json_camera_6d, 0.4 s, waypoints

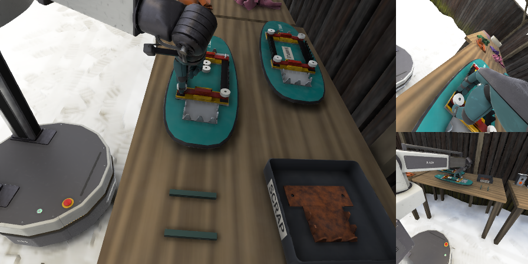R -44 -132 681, -9 68 73, -4 -73 68, 32, tips 15 24 122, 24 71 123, 7 71 123, -8 32 78, -18 32 70. Base. Camera 1338, 10 -67 -73
{"arm": {"position": [-0.044, -0.132, 0.681], "rotation": [-0.995, -0.033, -0.095, -0.040, -0.733, 0.679], "gripper": 0.032, "thumb": [0.015, 0.024, 0.122], "index": [0.024, 0.071, 0.123], "middle": [0.007, 0.071, 0.123], "ring": [-0.008, 0.032, 0.078], "little": [-0.018, 0.032, 0.070]}, "base": [0.000, 0.000, 0.000]}

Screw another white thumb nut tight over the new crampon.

{"arm": {"position": [-0.044, -0.129, 0.683], "rotation": [-0.889, 0.262, -0.375, -0.444, -0.692, 0.570], "gripper": 0.032, "thumb": [0.015, 0.024, 0.122], "index": [0.023, 0.071, 0.123], "middle": [0.007, 0.072, 0.123], "ring": [-0.008, 0.032, 0.078], "little": [-0.018, 0.033, 0.071]}, "base": [0.000, 0.000, 0.000]}
